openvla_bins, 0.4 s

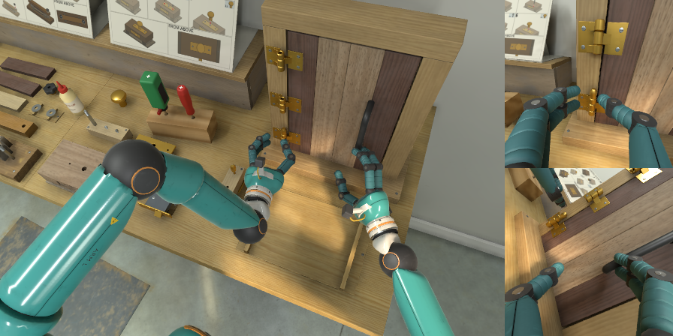R 225 -6 852, -28 -82 49, 35 -57 -75, 74, tips 0 -46 146, 12 44 146, -12 47 147. L 55 -61 904, 26 -79 56, 96 17 -21, 25, tips 0 22 145, 12 -20 147, -12 -20 147. Base. Camera 1714, -10 -51 -86

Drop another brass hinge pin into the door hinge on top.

128 128 128 128 128 128 150 128 128 128 128 128 128 128 128 128 73 171 124 121 105 92 51 128 128 128 128 128 128 128 128 128 128 128 128
